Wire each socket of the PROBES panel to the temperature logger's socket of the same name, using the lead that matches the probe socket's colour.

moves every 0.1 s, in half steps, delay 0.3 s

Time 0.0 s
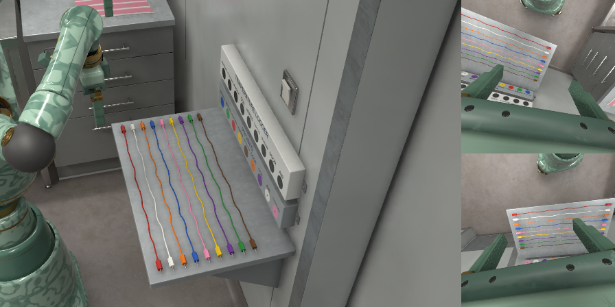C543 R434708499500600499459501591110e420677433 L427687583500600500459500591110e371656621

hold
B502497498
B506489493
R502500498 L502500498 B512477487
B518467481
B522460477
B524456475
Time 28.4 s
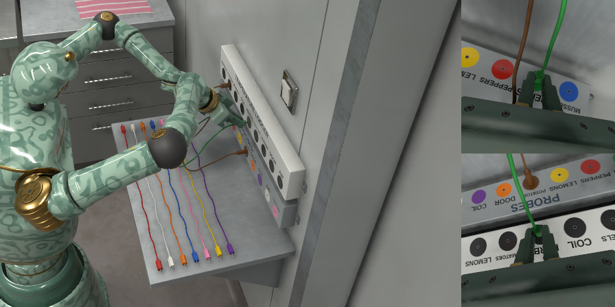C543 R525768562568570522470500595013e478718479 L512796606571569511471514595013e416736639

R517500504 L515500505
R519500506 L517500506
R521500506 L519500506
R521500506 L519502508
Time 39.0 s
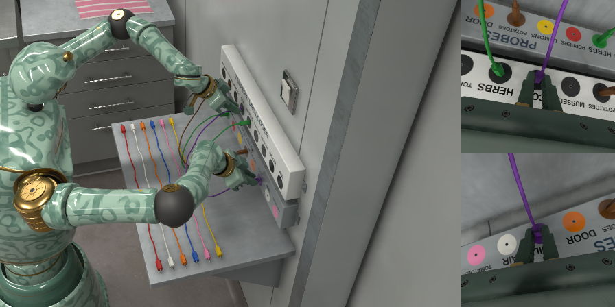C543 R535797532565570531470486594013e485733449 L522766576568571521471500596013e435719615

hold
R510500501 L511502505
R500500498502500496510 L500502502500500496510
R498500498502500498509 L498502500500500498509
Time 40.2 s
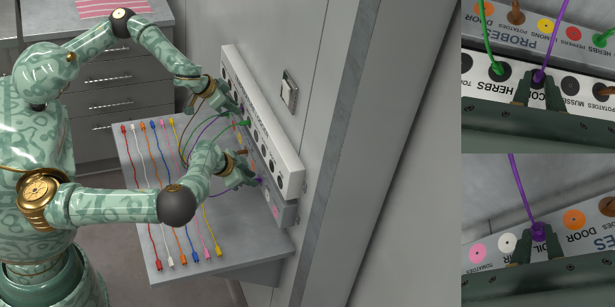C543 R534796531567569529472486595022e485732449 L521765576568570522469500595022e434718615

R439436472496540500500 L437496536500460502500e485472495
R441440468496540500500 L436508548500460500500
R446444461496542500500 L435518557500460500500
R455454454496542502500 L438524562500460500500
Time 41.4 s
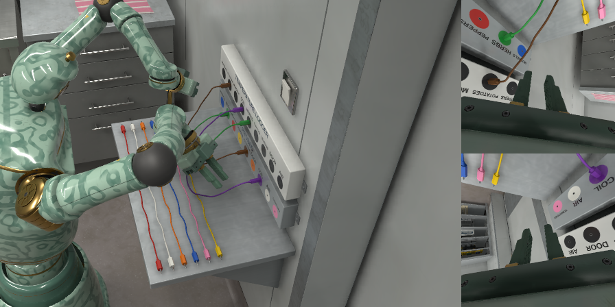C543 R512773501565569468550493586022e474705453 L484770604532570564410501543022e424708621

R500564456496540502500e525546514 L463566534500460500500
R496574462498540502500 L467574529502460500500
R493582469498538502500e517532510 L470580523502460502500e527560505
R492584475498538502500e526564520 L474584519500462502500e516540502
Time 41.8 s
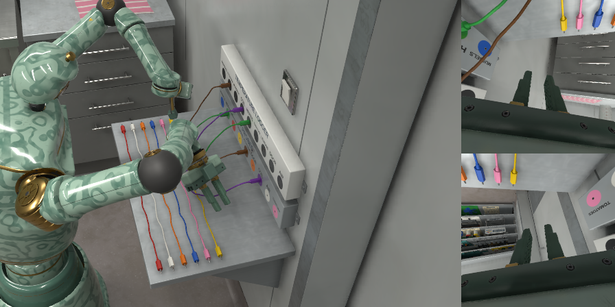C543 R512783489551569449573496568022e477710453 L475782613512570571401500516022e425713623

R494582478498538502500 L477584516498464500500e522568504
R494568480500530502500 L483566510500470500500
R494550484500520502500 L485552508500478500500
R495524492500512502500 L492524505500488498500
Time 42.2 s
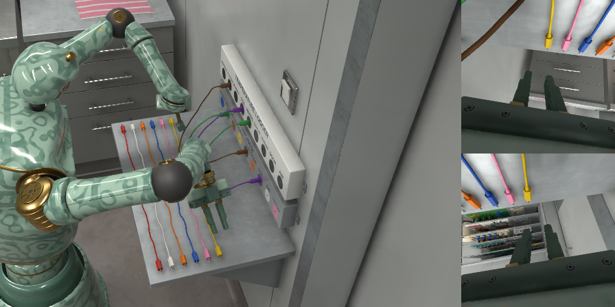C543 R511800483533569436589499545022e482721457 L469799618490570571401500487022e430723624

hold
L500498500500500500500
hold
hold
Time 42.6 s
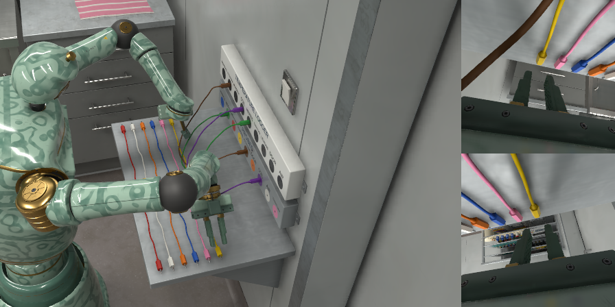C543 R510809480523569431595500532022e485731458 L467808619481570569404500473022e432734625

hold
R500510502 L500510498
R502522502 L500522498500502500500
R502530502 L500530500
R502532502502502498500 L498532500
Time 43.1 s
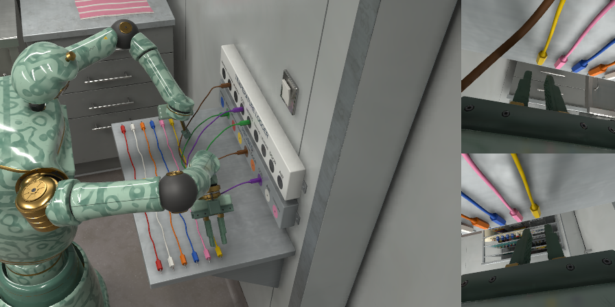C543 R510809480523569432595500532022e485731458 L467808619481570569404500473022e432734625

R500526500 L498528498
R498520500500500500500 L498520498
R500510500 L500510500
hold
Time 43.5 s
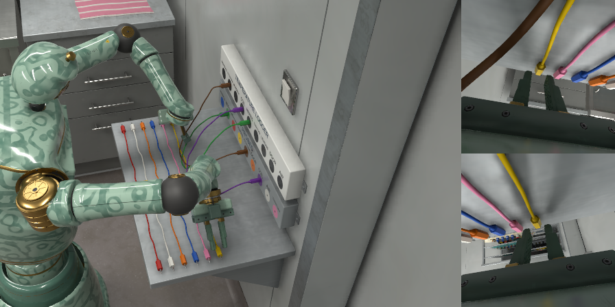C543 R511815480523569432595500531022e486735459 L467814619481570569403500474022e434737624

hold
R498500500500500500478 L498500500500500500477
hold
hold
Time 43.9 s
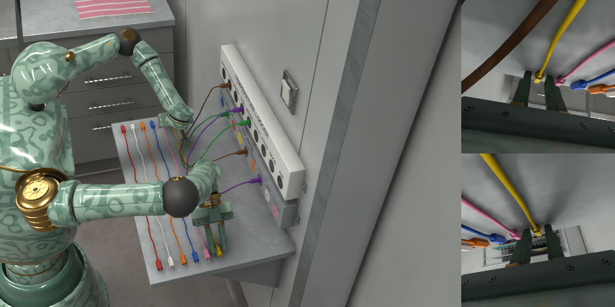C543 R511818480523569432595500531022e486738460 L467816619481570569403500474023e434739624

hold
R500496500 L500498500
R498482500500496500500 L502480498500504498500
R498464502500492500500 L501456494500510498500
R495446509500484500500 L503430486502522498500
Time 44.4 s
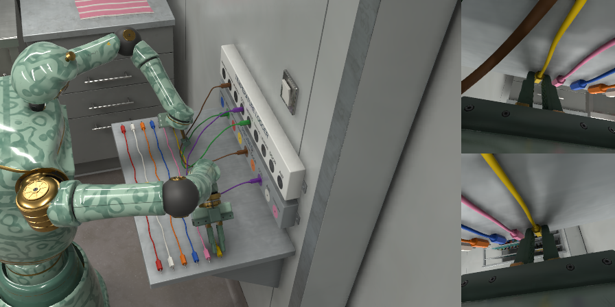C543 R511818480523569432595500531013e486738460 L467816619481569569403500474013e434739624

R493436513500474500500 L506416479502532498500
R493432515500468500500 L510412477502538496500e476438504
R494430517500468500500 L510414475500538496500
R494432519498468500500 L511420471500538498500
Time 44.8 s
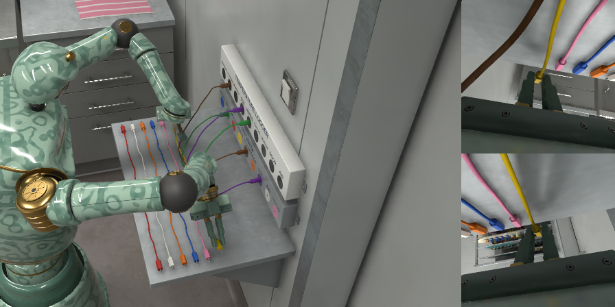C543 R510810482529569434592500540013e485732459 L468806617490569571401501485013e432733624

R496432520498466500500 L515424466500538498500
R498436522500466500500 L520434460500538496500
R499440526500468500500e482462482 L524442453500538496500
R499444530500468500500 L527450447500538496500
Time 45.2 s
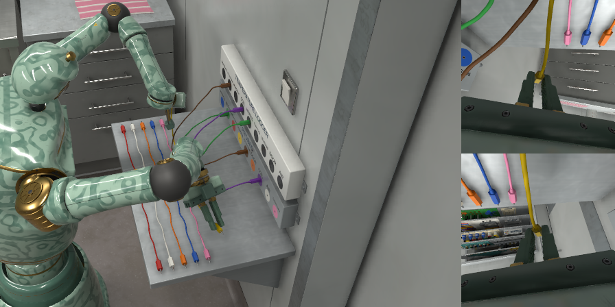C543 R509795486544569443579500561013e482720456 L470789612512569571401503514013e427720625

R501446534500466500500 L530458441500538496500
R504450538500466500500 L534468436498538496500
R506454542500466500500 L540476432498538496500
R507458548500466500500 L544486433498538498500e515508490
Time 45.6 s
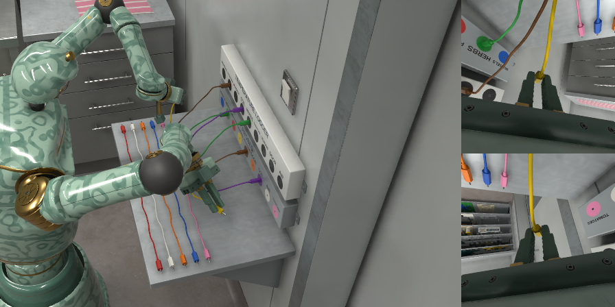C543 R509783492557570456562500578013e477711453 L475777601533569564409506541013e423711624

R509462549500466498500 L544498439498538498500
R511464555500466498500 L548510453498538496500
R512466559500468500500 L549518467498536496500
R512470559500468500500 L550530479498534496500
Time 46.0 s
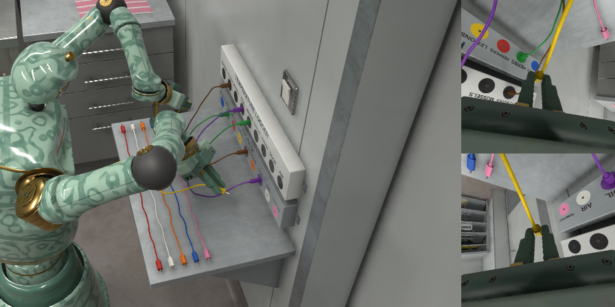C543 R511774501566570471541500591013e474706451 L484773587550569552424508564013e425710620

R516474561500466500500 L553538489498534498500
R522480556500464500500 L554546497498532498500
R525486554500466500500 L555550503498532498500
R531492547500466500500 L555552505498532498500
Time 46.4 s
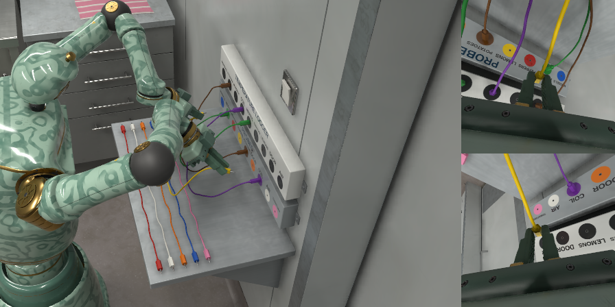C543 R514767513571569487518500598013e473704452 L494778580563569536443511581013e428716621

R536498543500466500500 L553552503498530498500
R544504534502466500500 L549544491498522498500
R547510526502468498500 L544536478498512498500
R540512516502474498500 L535526470500506500500
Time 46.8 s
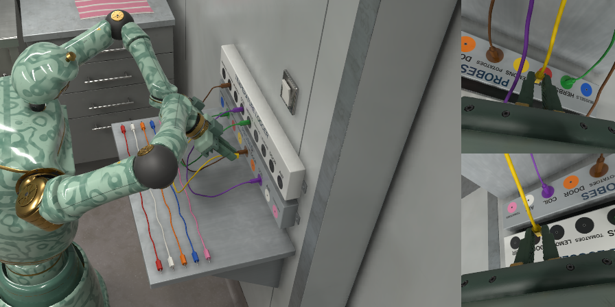C543 R520765524572569505493501600013e475706452 L506788580570569519463513592013e429726626

R529510509500482500500 L528520473500502500500
R515504505 L515510485
R504500502500498500500
R498498500
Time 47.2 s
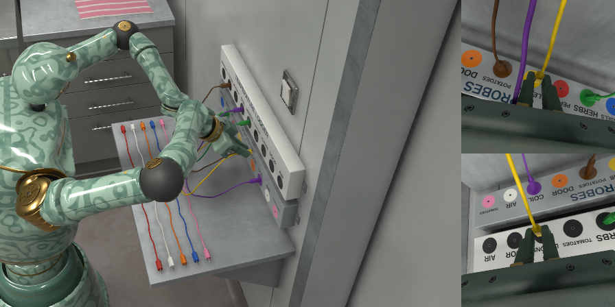C543 R529767529570569520472500596013e478713449 L515795575572569512471513595013e433734624

hold
hold
R504500500 L502500502
R508500501 L507500505
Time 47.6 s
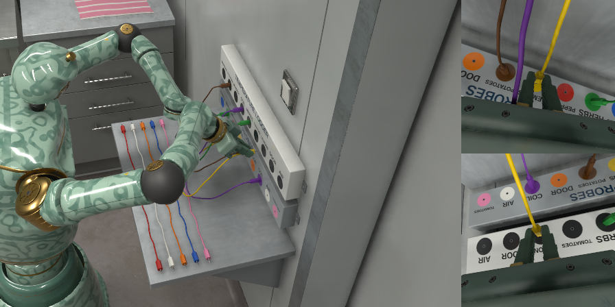C543 R530767530569569522470500595013e478714449 L516796574572569512471514595013e435735622

R508502503500498500500 L509500505
R508502503 L509500505
R508500501 L509498505
R508498503 L508498503
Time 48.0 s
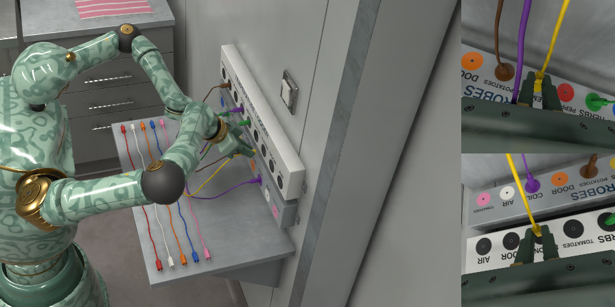C543 R531767530569569522470500595013e479714449 L517796574572569512471514595013e435735621

R508498503 L510498503
R508498503 L510500503
R508498503 L508500503
R510498503 L511500505
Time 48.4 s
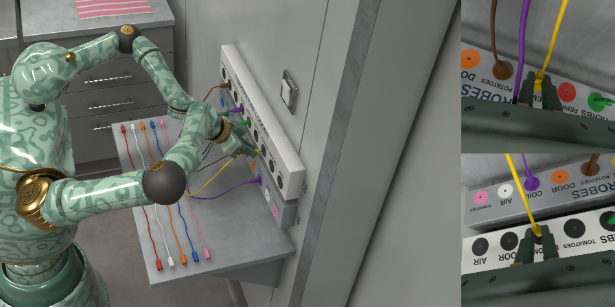C543 R533768531569569522469500595013e479715449 L519796575572569512471514595013e436736621

R513500505 L515500505
R515500505 L517500506
R515500505 L515500507
R517500504 L519500506
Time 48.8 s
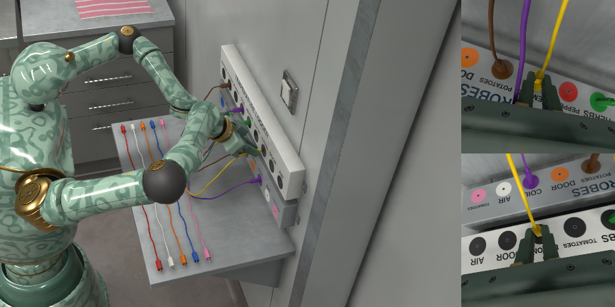C543 R535768531568570522469500595013e479716450 L521796576572569512471514595013e436736621

R518500504 L521502508
R521500506 L525502510
R525500508 L527502511
R525500508 L525502510
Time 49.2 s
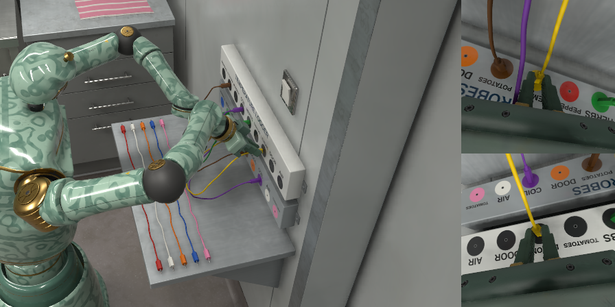C543 R536768532568570522469500595013e480716451 L522796576571570512471514595013e436736620

R523500506 L525502510
hold
hold
R508502501 L511502505
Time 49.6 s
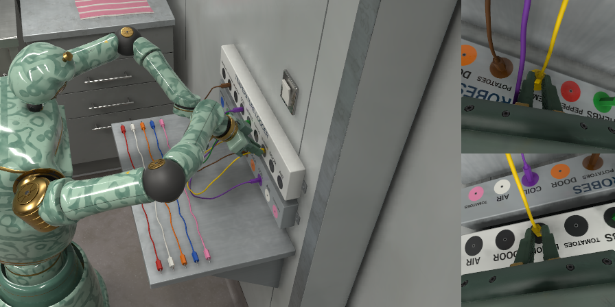C543 R537768532568571521469500595013e480717452 L523796576571570511471514595013e437737620

R498502498502500496510 L498502500502500496510
R496502498502500498509 L496502500502500498509
R496500498
hold
R494494499 L494496499500498498500
